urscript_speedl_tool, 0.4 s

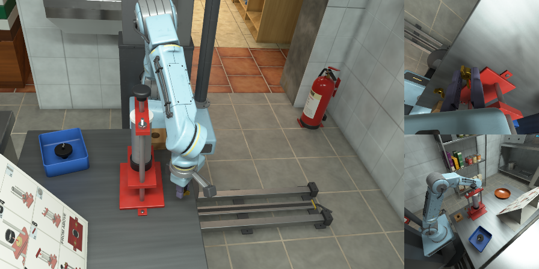R 26 746 636, 1 100 0, -51 1 -86, 17. Camera 804, 7 65 76, 99 -11 0

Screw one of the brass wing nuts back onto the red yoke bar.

speedl(in_tool([-0.007, -0.005, -0.262, -0.01, -0.01, -0.31]), a=5)
rq_move(255)
